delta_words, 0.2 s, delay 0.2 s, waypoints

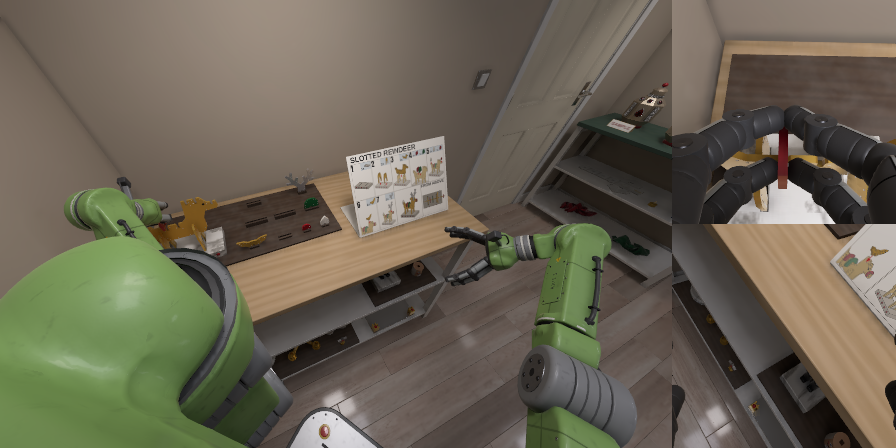R 329 537 409, -70 62 34, 19 -29 94, 126, tips 18 -74 147, 18 74 147, -18 74 147, -18 -74 147. L -529 478 508, -30 69 66, 92 1 40, 0, tips 19 6 146, 18 -7 146, -18 -9 147, -18 9 147. Base. Head 33 45. Camera 678, 0 71 70, 100 0 0

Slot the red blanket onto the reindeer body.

R down 1 away 1 tipaway 0 L down 5 tipaway 0t500497499i500503499m500505498r500494498 B500500500
